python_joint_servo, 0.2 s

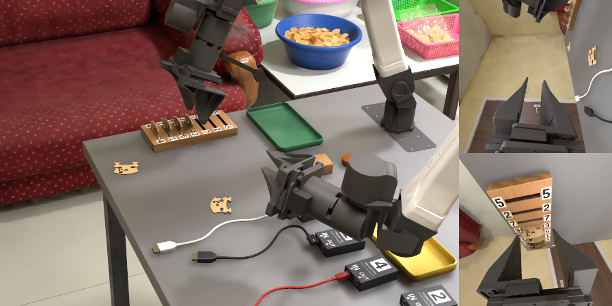R joints -15 20 97 38 80 -19, 468 -396 53, 44 6 -90, -11 99 1, 62. L joints 29 32 124 -72 63 78, 459 -55 141, 55 -83 10, 27 7 -96, 28. Camera 890 871 797, -31 -79 -53, -94 35 2
right.servo_j([-0.266, 0.350, 1.701, 0.663, 1.398, -0.335])
right.gripper.move(0.062)
left.servo_j([0.510, 0.564, 2.162, -1.263, 1.101, 1.357])
left.gripper.move(0.028)

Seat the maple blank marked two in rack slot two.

right.servo_j([-0.172, 0.391, 1.462, 0.846, 1.429, -0.414])
left.servo_j([0.422, 0.562, 2.188, -1.295, 0.943, 1.419])
